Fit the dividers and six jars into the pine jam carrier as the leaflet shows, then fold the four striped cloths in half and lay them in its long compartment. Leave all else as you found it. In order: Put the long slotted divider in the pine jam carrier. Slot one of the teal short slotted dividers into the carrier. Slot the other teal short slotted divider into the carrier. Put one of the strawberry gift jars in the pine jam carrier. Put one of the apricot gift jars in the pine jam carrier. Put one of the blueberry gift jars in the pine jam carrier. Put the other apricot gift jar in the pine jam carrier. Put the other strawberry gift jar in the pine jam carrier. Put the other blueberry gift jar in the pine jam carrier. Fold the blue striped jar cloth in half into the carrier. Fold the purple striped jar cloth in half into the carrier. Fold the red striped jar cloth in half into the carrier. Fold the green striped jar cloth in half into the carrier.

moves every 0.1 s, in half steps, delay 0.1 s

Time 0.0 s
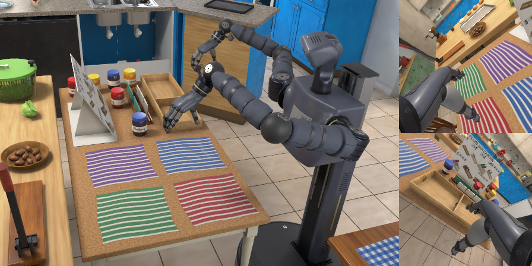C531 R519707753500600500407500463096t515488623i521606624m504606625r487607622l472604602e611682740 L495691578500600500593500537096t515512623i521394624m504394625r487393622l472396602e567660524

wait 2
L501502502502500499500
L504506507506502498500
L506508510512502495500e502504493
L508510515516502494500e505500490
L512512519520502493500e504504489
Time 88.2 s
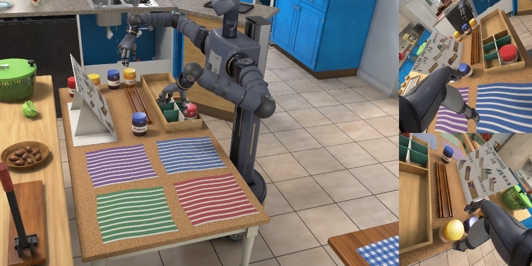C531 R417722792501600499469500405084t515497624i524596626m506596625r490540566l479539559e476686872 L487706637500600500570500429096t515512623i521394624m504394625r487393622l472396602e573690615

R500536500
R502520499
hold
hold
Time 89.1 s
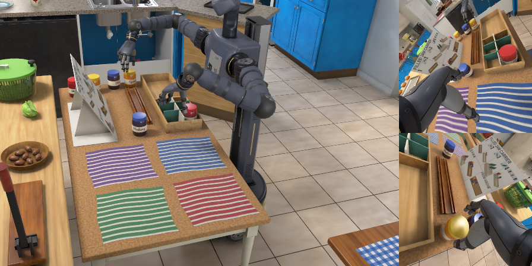C531 R417730792500600500469500405077t515502625i524595626m506594625r490540565l479539559e477687872 L487706637500600500570500429096t515512623i521394624m504394625r487393622l472396602e573690615

R500524500t500497500i500498500m500500501r500500501l500500501
R499522498m500501500
R500516497m500501500
R500510500
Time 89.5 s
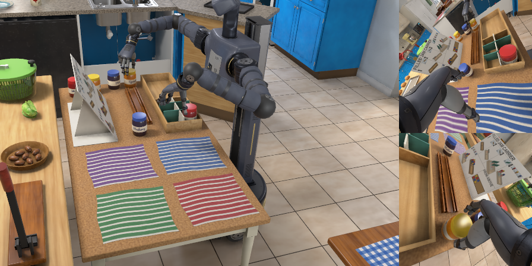C531 R416735792500600500469500405077t515501625i523593626m506593625r490540566l478539560e477688872 L487706637500600500570500429096t515512623i521394624m504394625r487393622l472396602e573690615

R500504500
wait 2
Rt500507500i500493500m500492500
Rt500510500i500489500m500488500
Rt500510500i500490500m500488500
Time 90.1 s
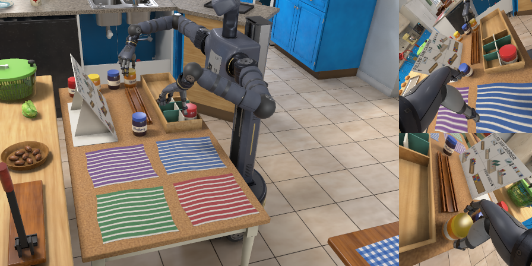C531 R416736792500600500469500405074t515502625i523591626m506591625r490540566l478539560e477688872 L487706637500600500570500429096t515512623i521394624m504394625r487393622l472396602e573690615

Rt500509500i500491500m500495500
Rt500501500i500499500m500499500l500500499
Rt501511500i500496500m500495499r500500498l501500498
Rt501520498i499491499m500490498r500500497l501500497
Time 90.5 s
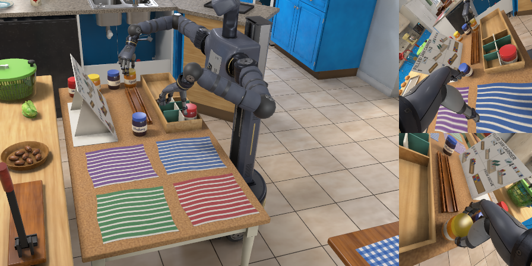C531 R416736792500600500469500405061t515508625i524584626m506583626r490540566l478539560e477688872 L487706637500600500570500429096t515512623i521394624m504394625r487393622l472396602e573690615

Rt501522498i499489499m500489498r500500497
Rt502523497i499487499m500487497r500500497l501500497
Rr500500497
Rm500487497r500500497l500500498
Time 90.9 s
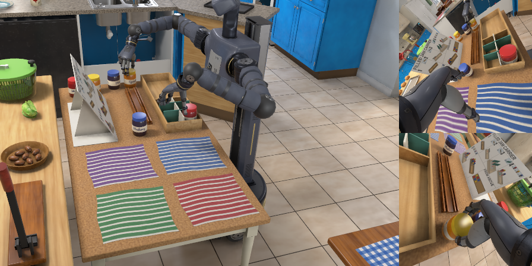C531 R416736792500600500469500405058t515510625i524583626m506583625r490540562l479539556e477688872 L487706637500600500570500429096t515512623i521394624m504394625r487393622l472396602e573690615

Rr500500497l500500498
hold
R501496502r500501497l500501498
R501488502
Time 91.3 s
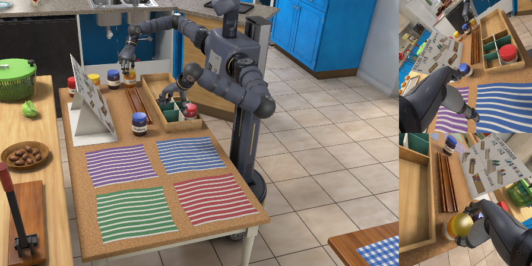C531 R416736792500600500469500405058t515510625i524583626m506582625r491540559l479539554e477688872 L487706637500600500570500429096t515512623i521394624m504394625r487393622l472396602e573690615

R500472500
R500450497r499501499l500501499
R500430497
R502410499
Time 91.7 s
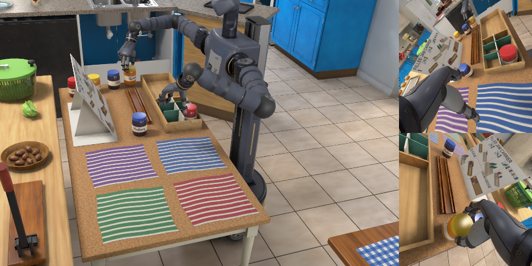C531 R416729792500600500469500405058t515509625i524583626m506582625r490541557l478541552e477687872 L487706637500600500570500429096t515512623i521394624m504394625r487393622l472396602e573690615

R508412488t501523497r500501499l500501499
R520436469
R535464446e481480485
R544482426e478478484
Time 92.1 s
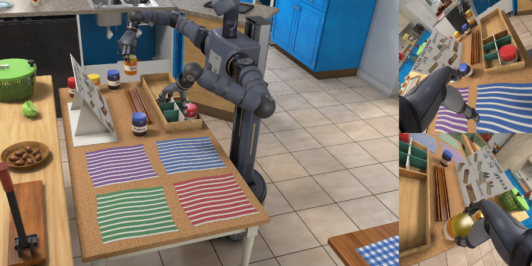C531 R419714788500600500468500405058t515509625i524583626m506582625r490542556l478542551e474685870 L487706637500600500570500429096t515512623i521394624m504394625r487393622l472396602e573690615

R551492418e473474478
R552498417e466480474
R552496417e464476471
R552498417e459472462
